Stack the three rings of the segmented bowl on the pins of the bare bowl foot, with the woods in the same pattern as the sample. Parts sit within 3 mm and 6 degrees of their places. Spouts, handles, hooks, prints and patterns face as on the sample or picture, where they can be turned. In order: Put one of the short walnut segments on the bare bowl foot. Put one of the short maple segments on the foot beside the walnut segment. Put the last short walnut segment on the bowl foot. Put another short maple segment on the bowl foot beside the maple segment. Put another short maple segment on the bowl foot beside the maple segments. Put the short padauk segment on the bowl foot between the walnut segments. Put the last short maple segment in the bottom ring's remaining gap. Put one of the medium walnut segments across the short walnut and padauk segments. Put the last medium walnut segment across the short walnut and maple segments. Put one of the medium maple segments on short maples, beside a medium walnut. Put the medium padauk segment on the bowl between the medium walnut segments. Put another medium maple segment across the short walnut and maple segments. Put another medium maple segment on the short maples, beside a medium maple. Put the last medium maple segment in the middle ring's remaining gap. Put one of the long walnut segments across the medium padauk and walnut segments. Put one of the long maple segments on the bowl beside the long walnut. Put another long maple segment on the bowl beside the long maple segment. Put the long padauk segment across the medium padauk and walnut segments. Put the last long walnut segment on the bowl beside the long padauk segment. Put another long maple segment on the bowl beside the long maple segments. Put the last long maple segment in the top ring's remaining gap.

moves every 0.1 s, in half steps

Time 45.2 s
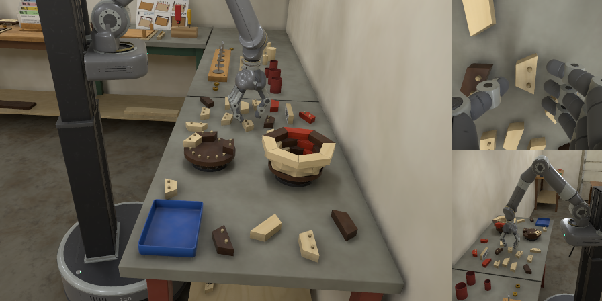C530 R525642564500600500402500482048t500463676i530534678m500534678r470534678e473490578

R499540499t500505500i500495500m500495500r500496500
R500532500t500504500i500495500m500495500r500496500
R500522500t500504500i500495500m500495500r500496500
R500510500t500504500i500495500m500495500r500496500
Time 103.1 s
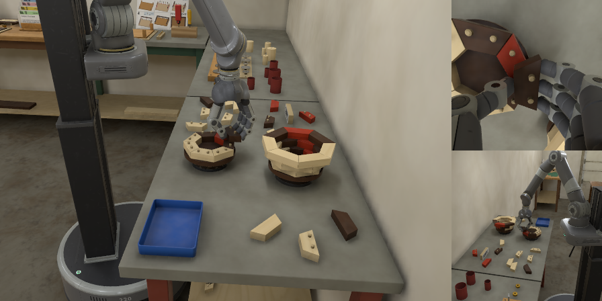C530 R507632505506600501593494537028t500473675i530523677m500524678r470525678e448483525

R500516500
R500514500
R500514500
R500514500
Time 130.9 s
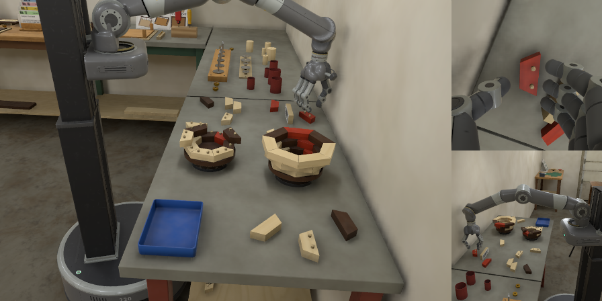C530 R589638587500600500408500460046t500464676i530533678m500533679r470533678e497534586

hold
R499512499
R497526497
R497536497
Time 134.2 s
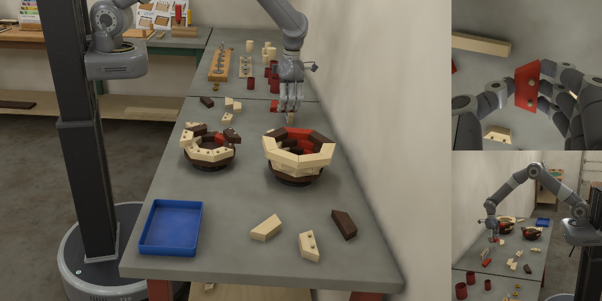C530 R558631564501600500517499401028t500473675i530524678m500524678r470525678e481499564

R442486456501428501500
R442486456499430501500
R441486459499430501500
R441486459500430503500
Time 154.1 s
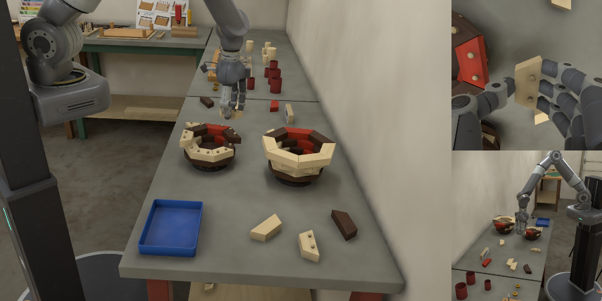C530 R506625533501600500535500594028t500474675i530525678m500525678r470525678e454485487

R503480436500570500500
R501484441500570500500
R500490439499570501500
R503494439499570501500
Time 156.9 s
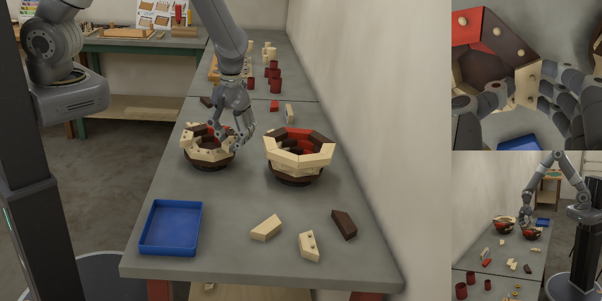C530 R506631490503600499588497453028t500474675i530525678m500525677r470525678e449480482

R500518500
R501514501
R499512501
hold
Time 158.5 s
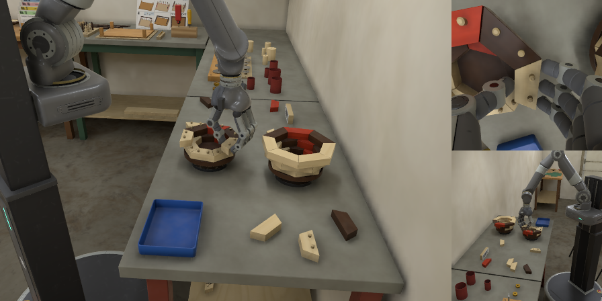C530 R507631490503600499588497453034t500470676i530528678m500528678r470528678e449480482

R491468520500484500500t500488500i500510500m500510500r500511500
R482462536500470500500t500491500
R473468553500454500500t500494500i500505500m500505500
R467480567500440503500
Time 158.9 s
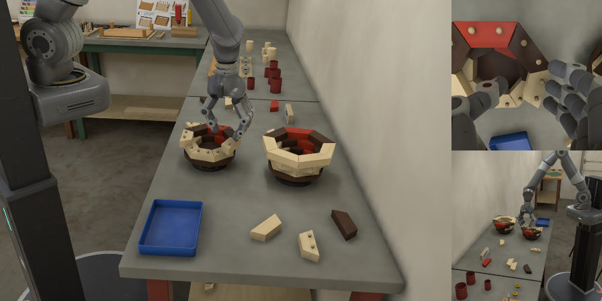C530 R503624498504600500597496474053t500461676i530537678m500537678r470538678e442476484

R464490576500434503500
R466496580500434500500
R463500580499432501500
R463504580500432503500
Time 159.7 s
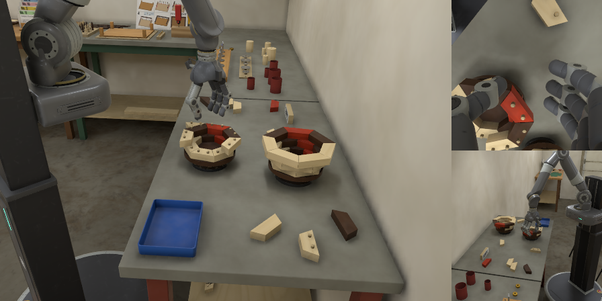C530 R486626533501600501569499572055t500460676i530538678m500538678r470538678e444478492

R464542578500434500500e537530539
R463542580500434500500e536532543
R466538571500440500500e530532543
R470532562500448500500
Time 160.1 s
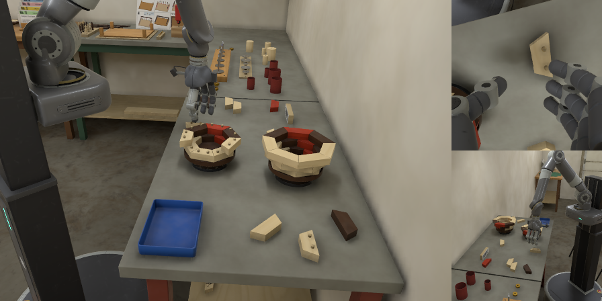C530 R478635550500600500526500597055t500460676i530538678m500538678r470538678e452485501

R481522543500464500500
R490512524500480500500
R494504508
R499500501501498501500
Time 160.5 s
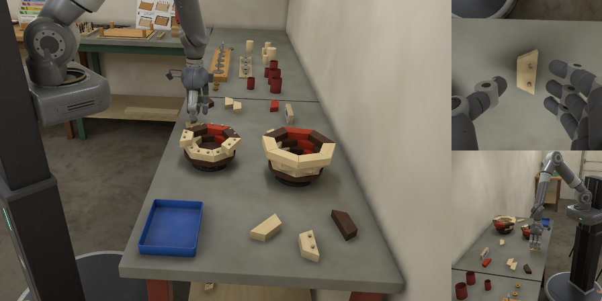C530 R475639557500600500508500600055t500460676i530538678m500538678r470538678e454488506

hold
hold
R501514499t500504500i500496500m500496500r500496500
R500530500t500505500i500495500r500495500
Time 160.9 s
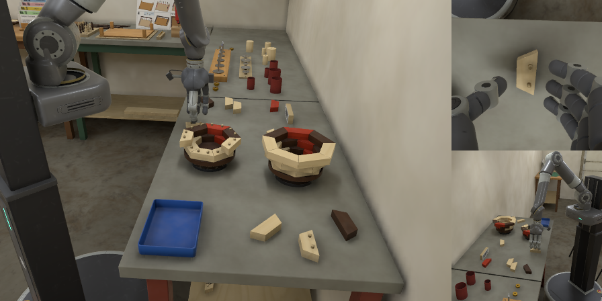C530 R475640557499600500507500600054t500460676i530538678m500537678r470538678e455489506

R500540500i500495500m500496500r500495500
R500540500t500505500i500495500m500496500r500495500
R499532499t500505500i500495500m500496500r500495500
R500522500i500495500m500496500r500495500
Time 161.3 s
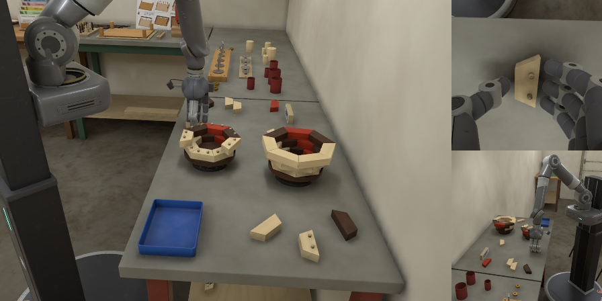C530 R475648557499600500507500600043t500466676i530531678m500532678r470532678e458494510

Rt500505500i500495500m500496500r500495500
Rt500504500i500495500m500496500r500495500
Rt500504500i500495500m500496500r500495500
R500500500t500504500i500495500m500496500r500495500
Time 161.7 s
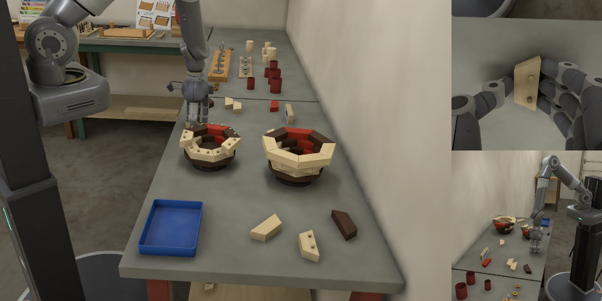C530 R475650557499600500507500600034t500470676i530526678m500528678r470526678e459494511

Rt500499500i500499500m500496500r500495500
R500498500t500499500m500496500r500500499
R500490500i500501500m500496501r500501500
R500480497500502500500m500496500
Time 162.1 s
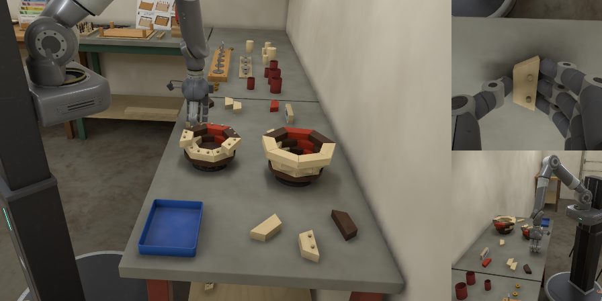C530 R475648557500600500507500600032t500469676i530525678m500524679r470525678e458494511

R503462486500514500500t500506498i500497499m500498499r500496499
R505448473500528500500t500517495i500491497m500493497r500490497
R509442458500546500500t500526490i500486495m500488495r500485495
R514446445500560500500t500527489i500486495m500486495r500486495
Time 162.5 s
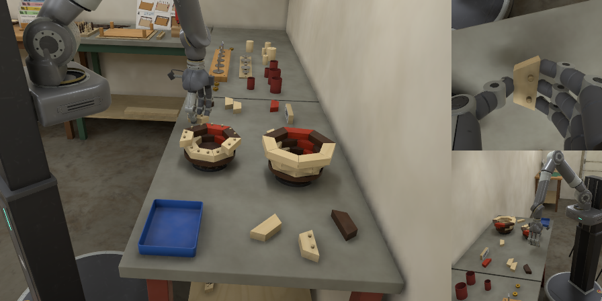C530 R477637549500600500534500594028t500472675i530523677m500523678r470523678e452486504

R517450437500568500500i500485496m500486495r500485496
R517452434499570501500
R516452432499570501500t500525490
R516456435500570500500r500485495
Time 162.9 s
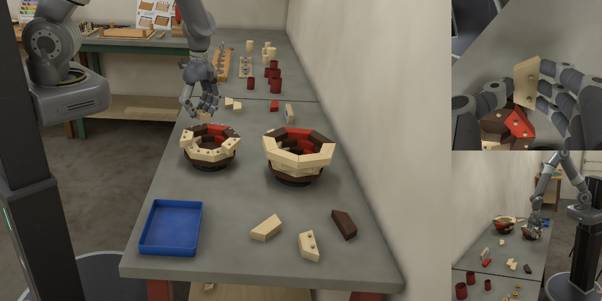C530 R481626535500600500578500562028t500472675i530523678m500523678r470523678e442477495

R516466435500570500500e464476471
R516476435499570501500e474484475
R517486434499572501500
R517494434500572500500
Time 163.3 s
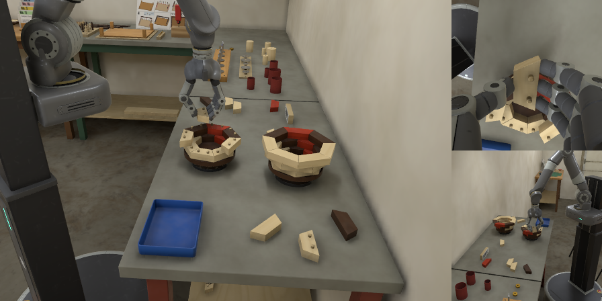C530 R484621520500600500599500511028t500472675i530523678m500523678r470523678e435472490

R516498435500570500500
R517500434499568501500
R517500434499570501500
R517500434499570499500
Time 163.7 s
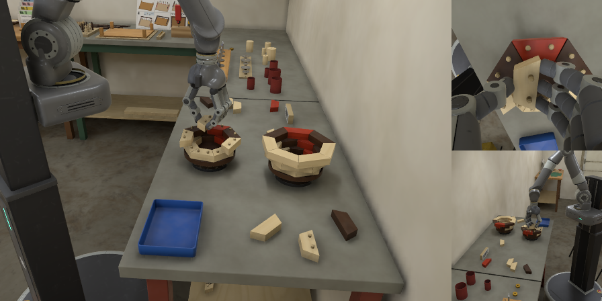C530 R488621505500600500590501457028t500472675i530523678m500523678r470523678e434472488

R516500435499570499500
R516500435500570500500
R517500434500570500500
R516502435497570500500
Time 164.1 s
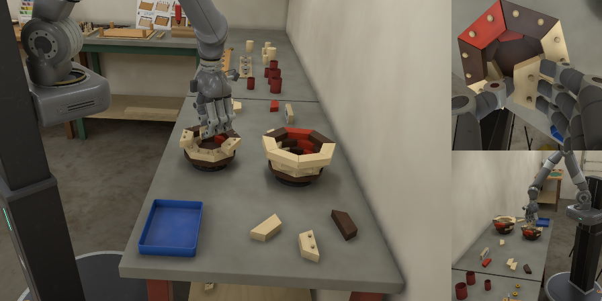C530 R492621490500600501554501416028t500472675i530523678m500523678r470523678e434472486

R513504441497564500500
R512506449499554499500e513506488
R511506462500540500500
R506504478500522500500
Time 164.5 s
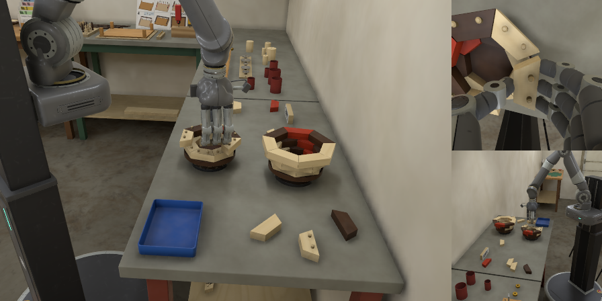C530 R494623480500600500520500402028t500472675i530523678m500523678r470523678e437473484

R502502493499508499500
hold
hold
R499500499
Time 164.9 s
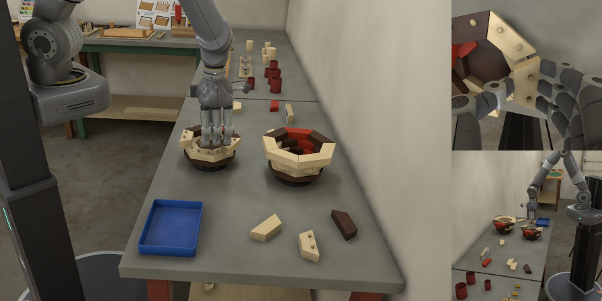C530 R494623480500600500518500402028t500472675i530523678m500523678r470523678e437473484

hold
hold
hold
R499500501
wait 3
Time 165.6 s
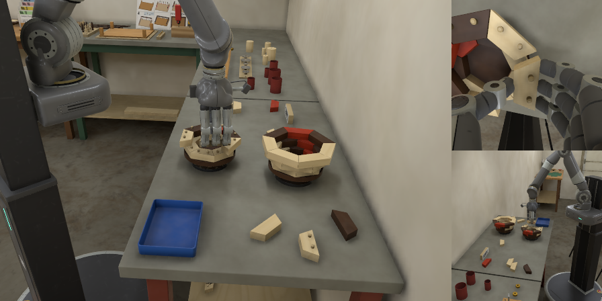C530 R494623480500600500518500402028t500472675i530523678m500523678r470523678e437473484

R500508500494500500500
R500514500490500498500
R501520504492498497500
R500522503
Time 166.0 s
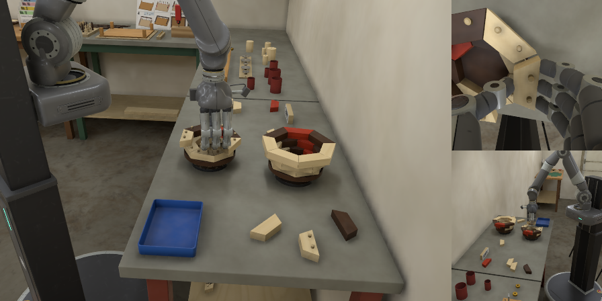C530 R494626480502600494519494402028t500472675i530523678m500523678r470523678e439474487

R500520503
R500516503
R501512501
R500512500
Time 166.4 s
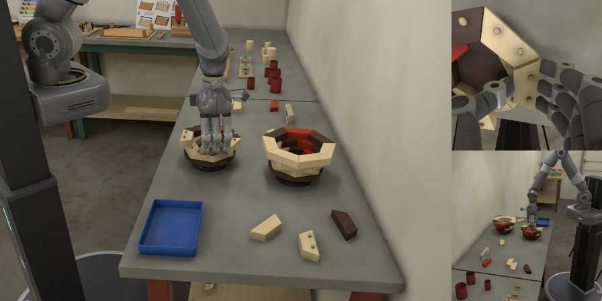C530 R494630481502600494519494402028t500472675i530523678m500523678r470523678e442476488

R500514500
R500514500t500524491i500485495m500485495
R500514500
R499514501
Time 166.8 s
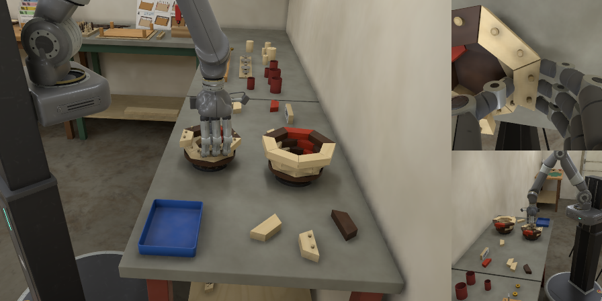C530 R494632481502600494519494402028t500472675i530523678m500523678r470523678e444477488

R499512501
hold
R500506500
R500502500t500526490i500486495m500487495
R500502500
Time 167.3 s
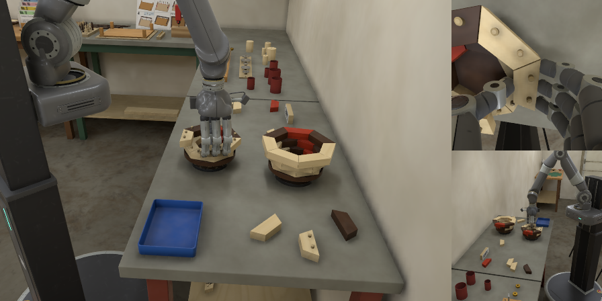C530 R494632481502600495519494402028t500472675i530524678m500523678r470523678e444477488

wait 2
R500500500t500513496i500493498m500493498r500493498
Rt500499500i500499500m500499500r500499500
R500498500t500498500i500501500m500501500r500501500
R500496500t500498500i500503500m500503500r500503500
R501488499t500497500i500504500m500504500r500504500
R504478493500496500500t500492500i500510500m500510500r500511500
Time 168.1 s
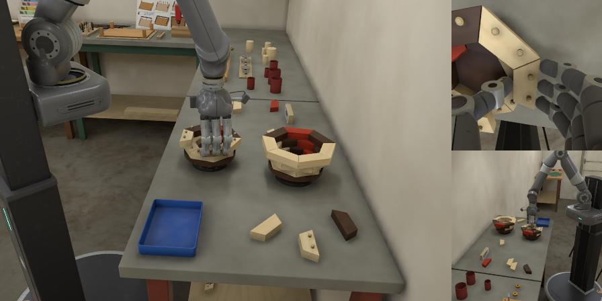C530 R494630481502600494519494402034t500469675i530526678m500526678r470526678e443476488

R516468479500488500500t500487500i500512500m500512500r500513500
R528462462501482501500t500490501r500510500
R539470446501474501500t500496501
R548484435501468501500
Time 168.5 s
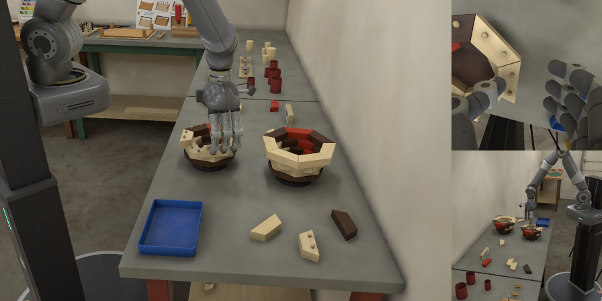C530 R500623473502600495532495405056t500458676i530538678m500537678r470538678e440475482

R552500430501464501500t500501500m500501500
R554508429501464501500
R552514430500464500500e531530443
R551514429501464499500e530532441
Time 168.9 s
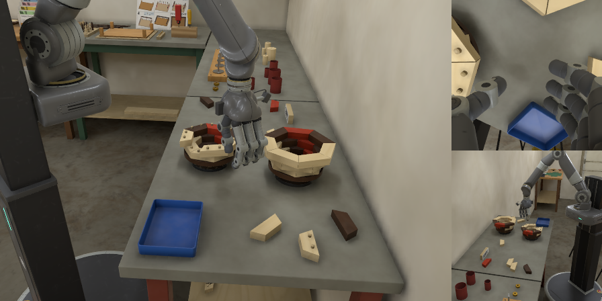C530 R512624457502600497557496418056t500459676i530538678m500538678r470538678e447480471

R551514429503464500500e531534446
R552514430500464500500e529538447
R552516430500464500500
R552514430500464500500
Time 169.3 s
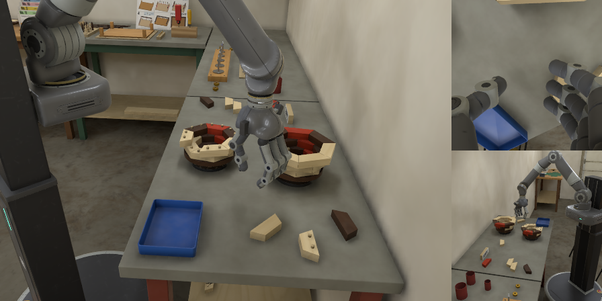C530 R524628442502600499578498437056t500459676i530538678m500538678r470538678e454489459

R552514430500466500500
R552516430500466500500
R552518430500464500500
R552520430500464500500
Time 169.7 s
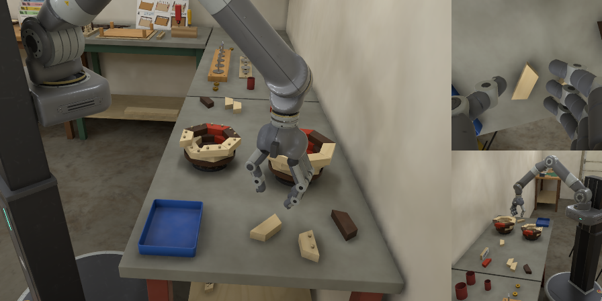C530 R536631426501600500592499461056t500459676i530538678m500538678r470538678e460501448

R552522430500464500500
R552524430500464500500
R548524435500466500500
R542522443499470499500
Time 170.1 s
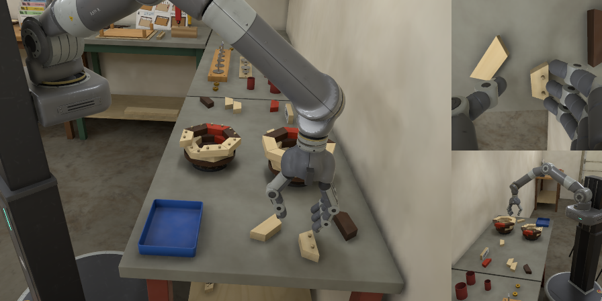C530 R547636411499600501599501488056t500459676i530538678m500538678r470538678e467518439

R531516460499480499500
R517508478499490499500
R507502490
R500500497499498499500
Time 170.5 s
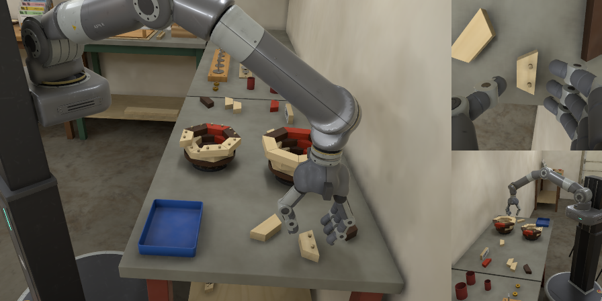C530 R552639405500600500600500498056t500459676i530538678m500538678r470538678e469526437

hold
hold
R501512501t500504500i500496500m500496500r500495500
R500528500t500505500i500495500m500495500
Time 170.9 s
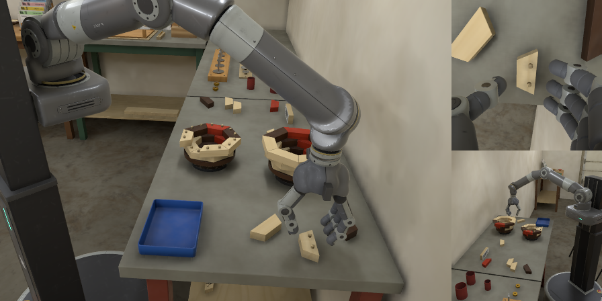C530 R552640405500600500600500498055t500460676i530538678m500538678r470538678e469526437

R500540500500498500500t500505500i500495500m500495500r500495500
R500542500t500505500i500495500m500495500r500495500
R499534501t500505500i500495500m500495500r500495500
R499522501t500505500i500495500m500495500r500495500
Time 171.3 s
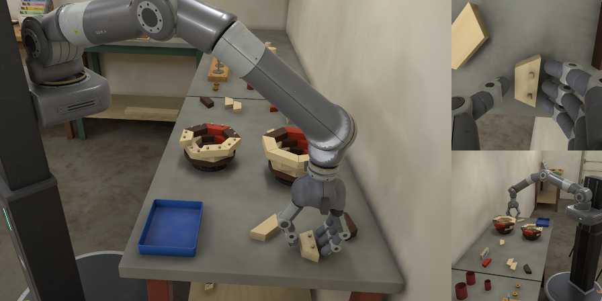C530 R552648405500600500600500499043t500465676i530531678m500531678r470531678e471532436

R500510500t500505500i500495500m500495500r500495500
Rt500505500i500495500m500495500r500495500
Rt500505500i500495500m500495500r500495500
Rt500505500i500495500m500495500r500495500
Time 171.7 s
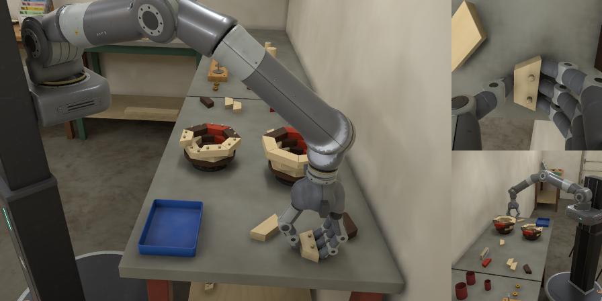C530 R552650405500600500600500499032t500470676i530526678m500526678r470526678e471533436

Rt500501500i500499500m500495500r500499500
R500496500t500510496i500495498m500496498r500495498
R499488501t500521492i500490496m500491496r500490496
R496478504500504500500t500529488i500486495m500487495r500486495
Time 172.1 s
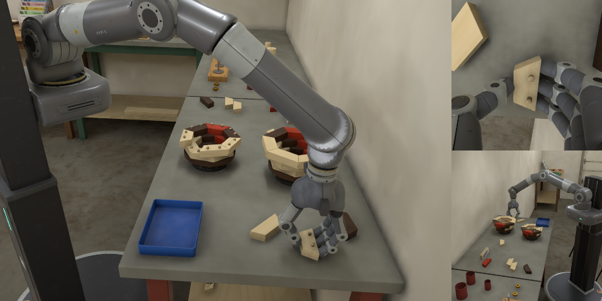C530 R552648405500600500600500499029t500472675i530524678m500524678r470524678e471532436

R484464515500514500500t500527489e486458503
R471452530500524500500i500486495r500486495e479434509
R455452549500538500500e473414523
R443460565501552501500
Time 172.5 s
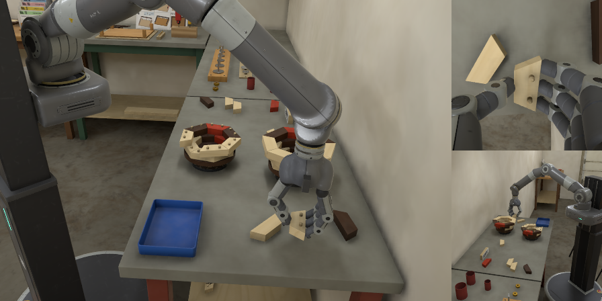C530 R544639413501600500597499475028t500473675i530524678m500524677r470524678e466517439

R436466572501558501500
R432468573501560501500
R430472575501562501500
R430474575501562501500
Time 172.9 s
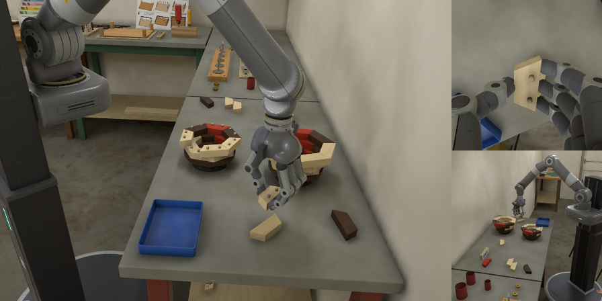C530 R529632430501600500575499434028t500473675i530524678m500524677r470524678e459498450

R430476575500560503500
R433478575500560503500
R433480578501562501500
R432480576501562501500e461452554
